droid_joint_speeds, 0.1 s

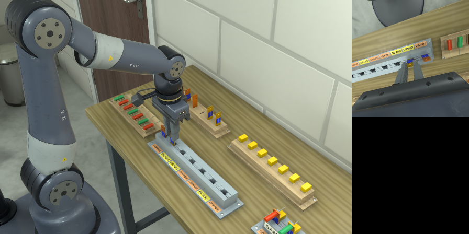R joints 2 15 105 0 60 3, 399 -9 81, 0 0 -100, 8 100 0, 17. Torso joints 463. Base. Camera -112 -703 827, 47 62 -62, 77 -63 -4

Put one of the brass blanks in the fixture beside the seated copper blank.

[0.01, 0.04, 0.03, 0.00, -0.07, -0.01, 1.00, 0.000, 0.000, 0.000, 0.00]
